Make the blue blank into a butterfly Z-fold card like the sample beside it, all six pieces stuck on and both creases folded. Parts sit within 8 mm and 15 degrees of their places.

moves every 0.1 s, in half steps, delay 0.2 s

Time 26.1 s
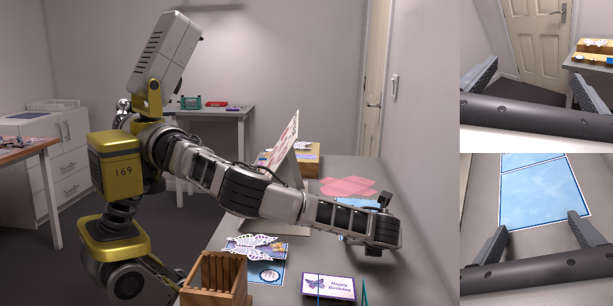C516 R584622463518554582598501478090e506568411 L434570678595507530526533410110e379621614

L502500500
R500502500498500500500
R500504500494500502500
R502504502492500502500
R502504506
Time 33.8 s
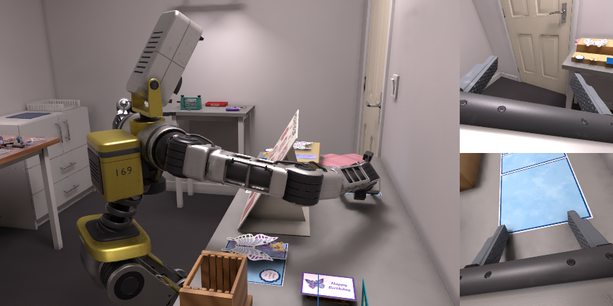C516 R602622543518555582598500478090e540580450 L434570678595507530526534410110e379621614

hold
R498494492
R496482478
R493464450
R487454428500502500497
R485454412498502500500
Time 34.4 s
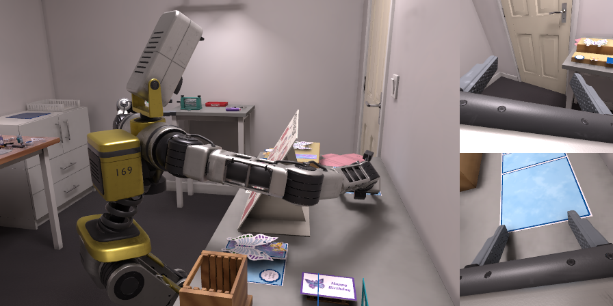C516 R602621542518555582598500478090e539579449 L434570678595507530526533410110e379621614

R481458406498502500500
R481464404
R481466402500502500497
R479466402498502500500
R479468402498504502500
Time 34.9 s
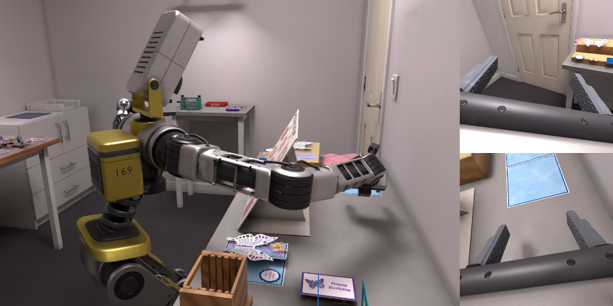C516 R598610518520556581597500476087e529574431 L434570678595507530526534410110e379621615

R479468404
R479468404500504500500
R479468402498504500500
R477468402498504500497
R477468404500504500500e450496469
